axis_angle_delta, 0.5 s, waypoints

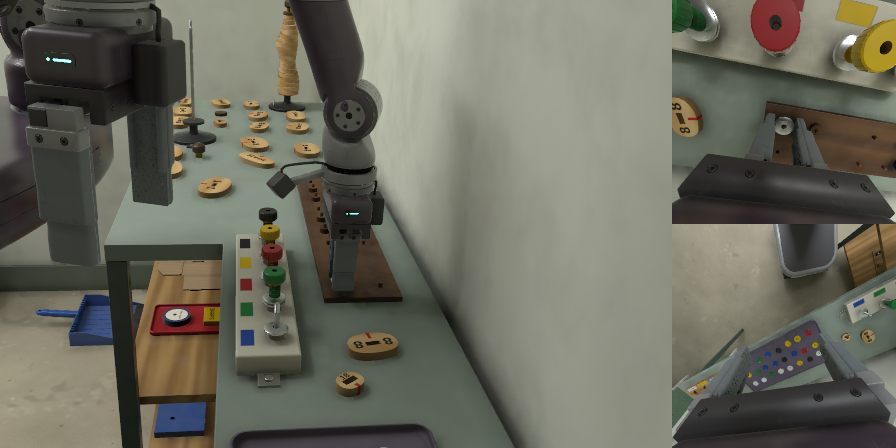R 353 -216 264, 0 0 -100, 0 100 0, 94. L 436 197 27, -1 0 -100, -33 95 0, 27. Base. Camera 572 -602 442, -17 91 -39, 98 20 5

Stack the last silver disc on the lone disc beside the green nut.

right position: 0.0 0.0 0.0; rotation: -0.88 -0.48 -0.06 0.1
left position: -0.4 -1.6 3.1; rotation: 0.59 -0.22 0.78 0.5; gripper: 2.4
base: 0.0 0.0 0.0
